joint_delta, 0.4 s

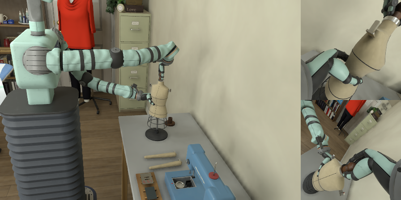R joints 89 16 -54 22 133 -93 -37, 610 -24 378, -1 0 -100, 10 99 0, 18, tips 12 21 105, 18 53 105, 3 50 105. L joints 31 5 -26 63 38 -6 67, 605 -20 219, 36 -92 -17, -93 -37 -1, 56, tips 13 -5 104, 17 -74 105, 4 -74 105. Torso joints 404. Base. Camera 236 -1281 860, 22 87 -43, 97 -22 6

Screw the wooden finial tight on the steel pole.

R453614429771388673741482t502513497i499493498m501497499 L500501499500502500501485t504482499i500513499m501507499 T501 B500500500
